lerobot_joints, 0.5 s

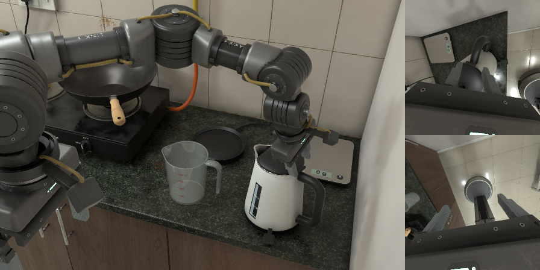R joints 152 -7 -122 108 -30 47 -147, 386 29 472, 0 0 -100, 0 -100 0, 110. L joints 92 47 -101 61 -75 -16 -99, 631 572 232, 20 34 -92, -35 -85 -39, 45. Torso joints 891. Camera 665 -226 893, -26 75 -60, 94 33 0
{"right_j1.pos": 152.1, "right_j2.pos": -6.7, "right_j3.pos": -122.3, "right_j4.pos": 108.0, "right_j5.pos": -29.9, "right_j6.pos": 46.8, "right_j7.pos": -147.2, "right_grip.pos": 100, "left_j1.pos": 92.0, "left_j2.pos": 47.5, "left_j3.pos": -101.4, "left_j4.pos": 61.3, "left_j5.pos": -75.4, "left_j6.pos": -16.3, "left_j7.pos": -99.5, "left_grip.pos": 41, "t1.pos": 891.1}

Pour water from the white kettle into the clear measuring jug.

{"right_j1.pos": 152.1, "right_j2.pos": -7.0, "right_j3.pos": -122.1, "right_j4.pos": 107.8, "right_j5.pos": -30.0, "right_j6.pos": 47.0, "right_j7.pos": -147.0, "right_grip.pos": 100, "left_j1.pos": 89.9, "left_j2.pos": 35.5, "left_j3.pos": -106.1, "left_j4.pos": 52.2, "left_j5.pos": -77.6, "left_j6.pos": -24.0, "left_j7.pos": -94.7, "left_grip.pos": 41, "t1.pos": 891.2}
